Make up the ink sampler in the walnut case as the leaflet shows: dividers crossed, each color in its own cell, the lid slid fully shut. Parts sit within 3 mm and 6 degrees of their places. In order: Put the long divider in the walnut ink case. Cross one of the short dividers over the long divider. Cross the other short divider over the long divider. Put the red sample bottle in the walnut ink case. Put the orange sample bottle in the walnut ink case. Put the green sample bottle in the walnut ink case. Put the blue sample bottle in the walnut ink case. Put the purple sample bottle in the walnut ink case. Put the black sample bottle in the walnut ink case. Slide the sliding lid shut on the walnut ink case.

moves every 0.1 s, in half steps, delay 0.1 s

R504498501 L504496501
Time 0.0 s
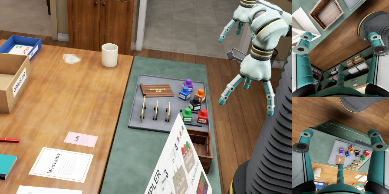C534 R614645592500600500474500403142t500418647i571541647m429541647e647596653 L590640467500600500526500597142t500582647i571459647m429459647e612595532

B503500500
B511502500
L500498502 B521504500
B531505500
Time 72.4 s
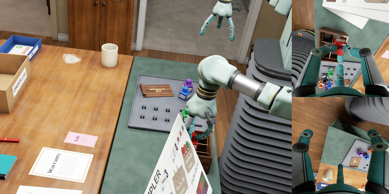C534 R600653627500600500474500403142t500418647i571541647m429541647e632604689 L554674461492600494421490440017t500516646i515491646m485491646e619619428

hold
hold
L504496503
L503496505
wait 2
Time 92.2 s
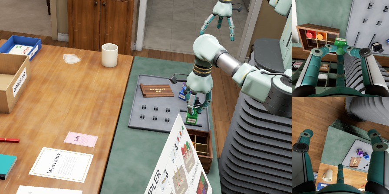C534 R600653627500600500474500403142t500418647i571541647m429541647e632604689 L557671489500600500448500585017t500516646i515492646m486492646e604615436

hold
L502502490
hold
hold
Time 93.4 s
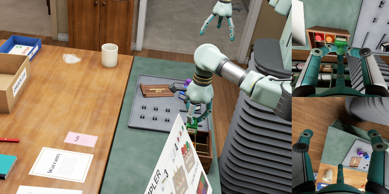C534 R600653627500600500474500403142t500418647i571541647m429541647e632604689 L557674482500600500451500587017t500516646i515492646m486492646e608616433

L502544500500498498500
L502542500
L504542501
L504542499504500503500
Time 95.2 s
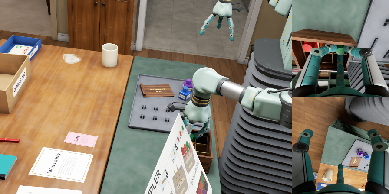C534 R600653627500600500474500403142t500418647i571541647m429541647e632604689 L557692482497600505449494586021t500518647i516491646m484491647e611621432

L504474501
L503452505500496500500
L505436527500488500500
L505432556500476500500m499499500
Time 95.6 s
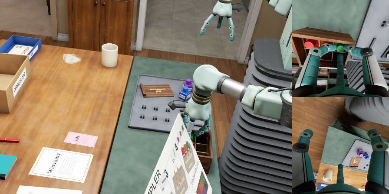C534 R600653627500600500474500403142t500418647i571541647m429541647e632604689 L557688482497600505446494584024t500520647i518490646m483490647e611621432

L507448589500464502500t500501500i501499500
L509466612500456502500m499499500e432500546
L510482624500452502500t500501500e419504561
L511490629500450502500e412508573
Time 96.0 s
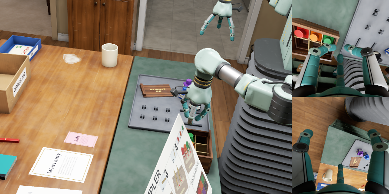C534 R600653627500600500474500403142t500418647i571541647m429541647e632604689 L558681495495600504432494573026t500521647i518489646m482490647e605620435

L511494631500450502500e411512580
L513496633502450502500
L513496633502450502500
L513496633502448502500
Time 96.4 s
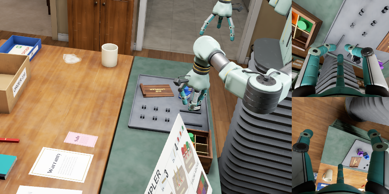C534 R600653627500600500474500403142t500418647i571541647m429541647e632604689 L559680515493600503415493552026t500521647i518489646m482489647e592621447

L513494631502448502500
L511494631502448502500
L511496631502448502500
L513498631502450502500
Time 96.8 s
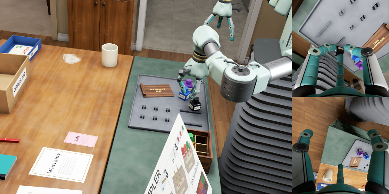C534 R600653627500600500474500403142t500418647i571541647m429541647e632604689 L560680535492600501404492527026t500521647i518489646m482489647e580624463

L513502631502450502500
L512508625501452504500
L511524600502456502500
L509536571502464502500
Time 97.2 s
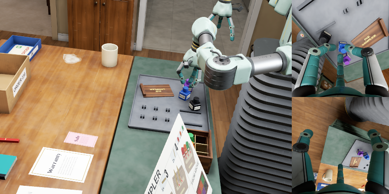C534 R600653627500600500474500403142t500418647i571541647m429541647e632604689 L562681555491600499400491501026t500521647i518489646m482489647e571627483

L504534540502476502500
hold
hold
hold
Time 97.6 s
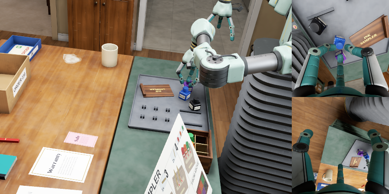C534 R600653627500600500474500403142t500418647i571541647m429541647e632604689 L562685562490599498401490488026t500521647i518489646m482489647e569632492

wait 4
L503498496
hold
hold
hold
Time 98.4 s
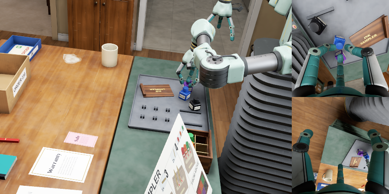C534 R600653627500600500474500403142t500418647i571541647m429541647e632604689 L562686562490599499401490488026t500521647i518489646m482489647e569632492

L501516496500508500500t500504500i503498500m497498499
L501532496500514500500
L501542494500514500500i502499500m497499500
L501540496
